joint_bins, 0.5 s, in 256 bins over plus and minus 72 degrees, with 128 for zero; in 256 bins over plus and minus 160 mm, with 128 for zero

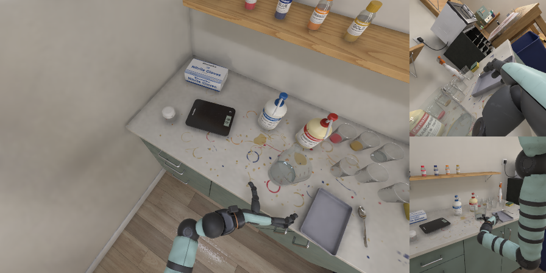R joints -17 -11 104 62 -8 82, 449 -134 87, 98 -13 -15, -13 -99 0, 96, tips 15 -37 107, 29 132 105, 5 133 106, -19 133 102, -45 123 84. Torso joints 518. Base. Camera 254 32 724, 39 23 -89, 52 -86 0

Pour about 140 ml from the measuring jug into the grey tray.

125 142 115 140 129 127 255 128 133 131 127 122 134 128 122 133 129 122 134 129 123 136 128 128 128 128
